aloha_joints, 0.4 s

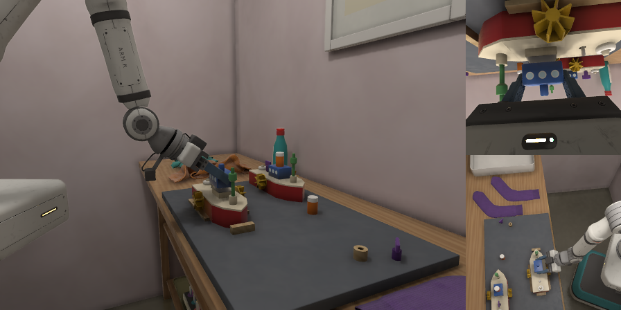R joints -32 30 138 5 -42 -1, 512 266 118, 71 37 -60, -47 88 0, 62. Torso joints 510. Camera 612 -436 290, -10 98 -17, 100 9 -2
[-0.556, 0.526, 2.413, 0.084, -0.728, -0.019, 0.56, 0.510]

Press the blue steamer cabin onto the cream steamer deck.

[-0.553, 0.542, 2.412, 0.078, -0.742, -0.015, 0.47, 0.510]
